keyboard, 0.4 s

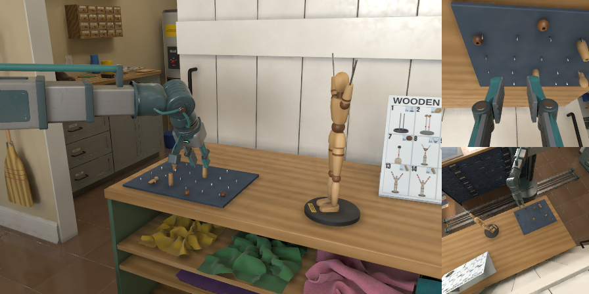R -64 354 1005, 17 84 51, -94 -2 35, 26. Base. Camera 474, 0 30 95, 100 2 0

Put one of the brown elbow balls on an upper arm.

> a26 f35 w14 k2 q2
